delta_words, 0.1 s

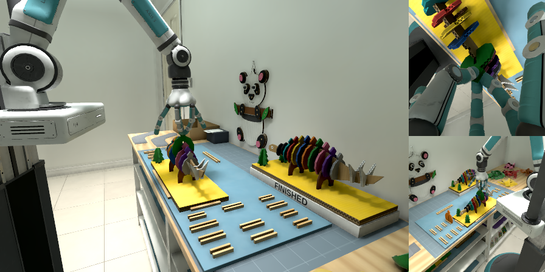R -80 160 788, 2 100 0, 40 -1 -92, 2, tips 0 -8 146, 96 -31 142, 6 8 147, -5 8 146, -89 -29 145. Base. Camera 371, 0 22 97, 100 1 0

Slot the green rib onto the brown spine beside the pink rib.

R left 1 down 7 tipleft 1 open 5t500522485i500500500m491484489r513481484l500500500 B500500500
